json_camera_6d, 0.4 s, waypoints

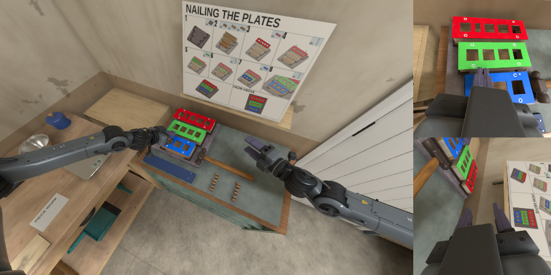R 169 29 567, -56 -53 64, -15 -69 -70, 50. L -180 -19 740, 43 -13 89, 81 50 -31, 2. Base. Head 8 58. Camera 727, 0 -53 -85
{"right": {"position": [0.169, 0.029, 0.567], "rotation": [-0.814, 0.492, -0.310, -0.151, -0.694, -0.704], "gripper": 0.050}, "left": {"position": [-0.180, -0.019, 0.740], "rotation": [0.410, -0.854, -0.319, 0.806, 0.503, -0.312], "gripper": 0.002}, "base": [0.000, 0.000, 0.000], "head": [0.139, 1.011]}

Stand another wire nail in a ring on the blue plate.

{"right": {"position": [0.168, 0.029, 0.568], "rotation": [-0.814, 0.492, -0.310, -0.151, -0.694, -0.704], "gripper": 0.050}, "left": {"position": [-0.180, -0.017, 0.740], "rotation": [0.414, -0.858, -0.304, 0.805, 0.501, -0.317], "gripper": 0.014}, "base": [0.000, 0.000, 0.000], "head": [0.139, 1.012]}
